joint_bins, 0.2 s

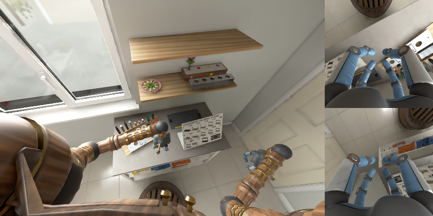R joints 61 5 -19 97 2 -102 -91, 445 -577 239, 0 0 -100, 64 77 0, 38, tips 0 -29 179, 29 0 179, 0 28 179, -28 0 179. L joints 64 35 -116 112 30 -94 15, 450 92 248, 0 0 -100, -71 71 0, 37, tips 0 28 178, 29 0 178, 0 -29 178, -29 0 178. Torso joints 800. Base. Camera 107 14 1177, 60 13 -79, 21 -98 0

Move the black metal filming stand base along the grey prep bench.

128 128 128 128 128 128 128 49 128 128 128 128 128 128 128 128 128 128 128 128 128 128 128 128 128 128 128 49 128 128 128 128 128 128 128 128 128 128 128 128 128 145 88 148
